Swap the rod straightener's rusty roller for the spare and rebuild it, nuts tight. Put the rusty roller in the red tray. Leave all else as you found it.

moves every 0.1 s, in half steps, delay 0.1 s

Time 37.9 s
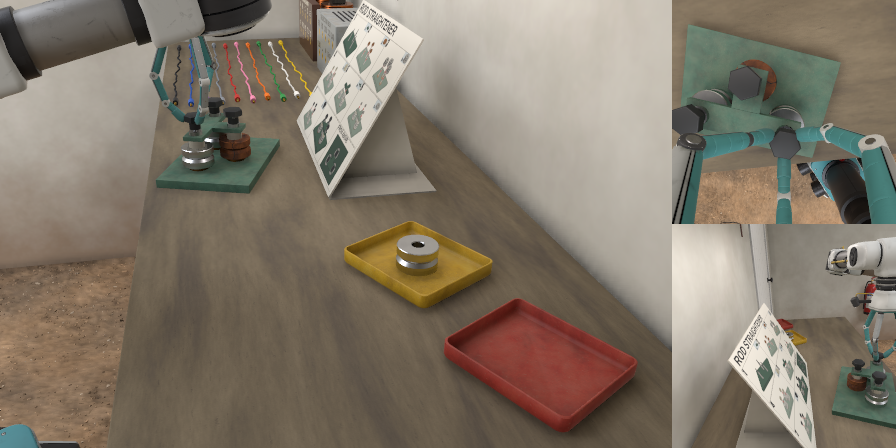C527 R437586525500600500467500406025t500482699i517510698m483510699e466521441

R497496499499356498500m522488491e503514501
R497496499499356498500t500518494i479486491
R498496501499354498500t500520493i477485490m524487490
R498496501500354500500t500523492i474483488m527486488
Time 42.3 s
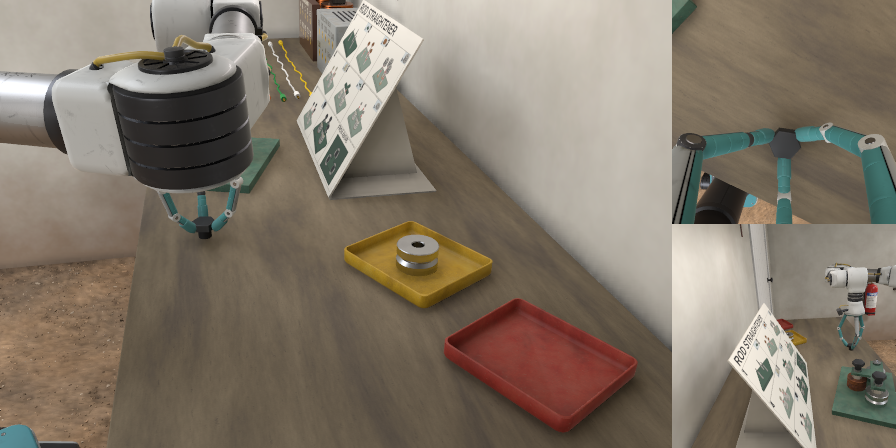C527 R450608463500600500514500401025t500482698i517510698m484510698e467539377

R496500502500502500500m521486491
Rt500519494i474486489m523484490
Rt500518495i476486490m521485491
Rt500521493i472484488m525483489
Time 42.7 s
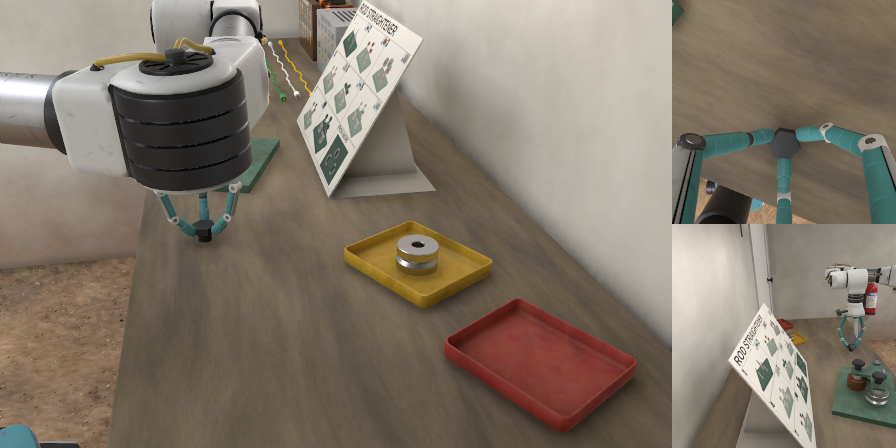C527 R450609463500600500512500401025t500482699i517510698m484509698e467539377

Rt500511497i486492495m513492495
Rt500501500i500500501m500501500
Rt500499500i501501500m499501500
Rt500498500i501501500m499500500
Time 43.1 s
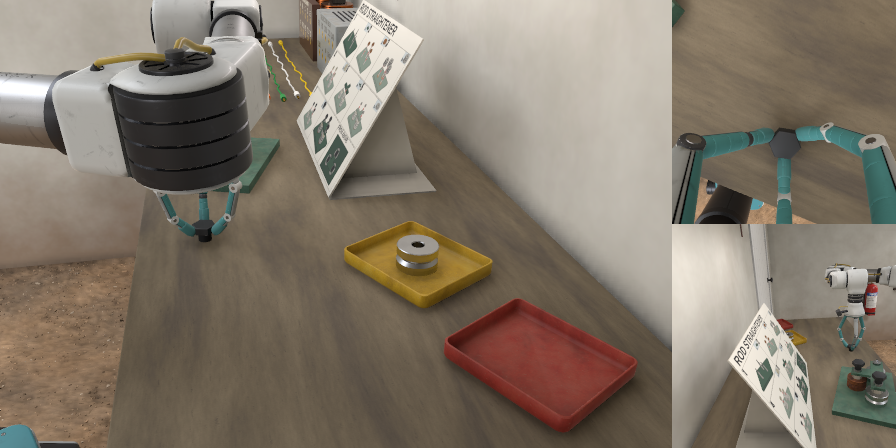C527 R450609463500600500512500401029t500480699i519511699m482511699e467539377

Rt500498500i501501500m499500500
Rt500497500i502501500m498501500
Rt500491500i508504500m492504500
Rt500491500
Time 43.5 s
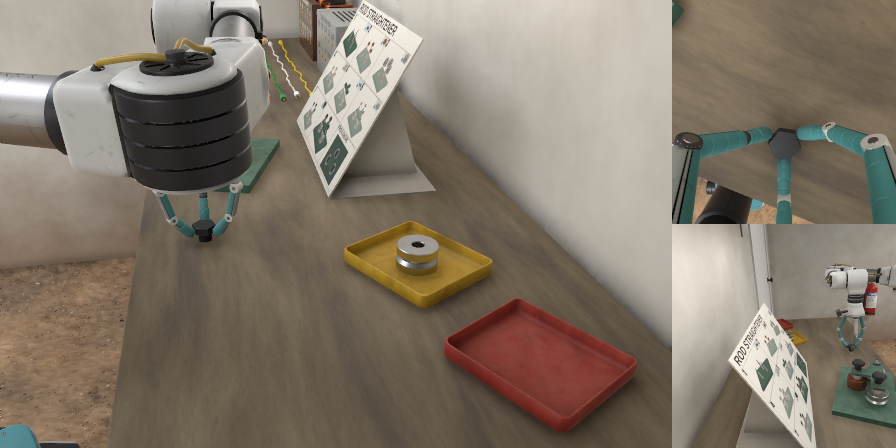C527 R450609463500600500512500401033t500477699i520512699m481511699e467539377

hold
Ri502501501m497502501
hold
Rt500499500
R498490501502508499500e495492491
R498480501502522499500
